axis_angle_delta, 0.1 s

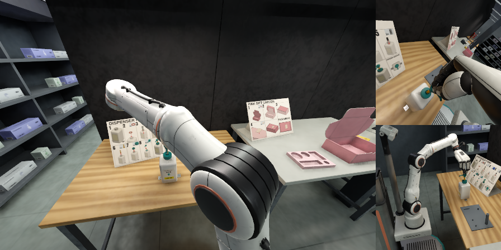R 548 180 1008, 2 -3 -100, 38 -92 4, 0, tips 22 58 176, 33 73 178, 9 73 177, -14 57 91, -30 56 82. Base. Camera 31 144 1374, 87 -13 -48, -14 -99 0

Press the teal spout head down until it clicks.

position: 0.0 0.0 -0.4; thumb: 0.0 0.3 -0.1; index: 0.0 -0.2 -0.1; middle: 0.0 -0.1 0.0; ring: 0.0 0.0 -0.4; little: 0.0 0.0 -0.3
base: 0.0 0.0 0.0
